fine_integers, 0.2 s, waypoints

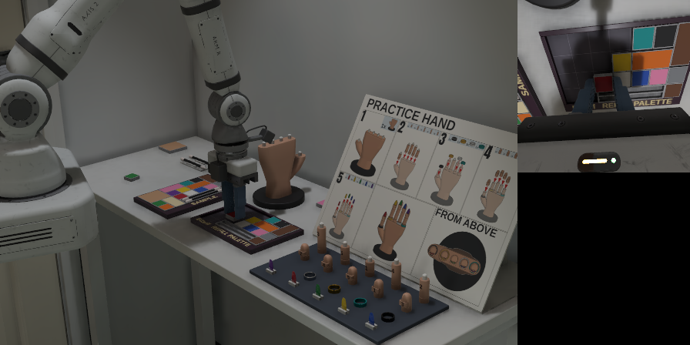R 467 26 36, 0 0 -100, 30 -95 0, 27. Base. Camera -34 -1532 737, 31 88 -35, 94 -35 -4
46678,2616,3553,-31033,-4779,-4,2703,0,0,0

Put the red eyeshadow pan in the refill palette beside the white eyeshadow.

46647,2662,3432,-31038,-4778,-4,2502,16,1,0
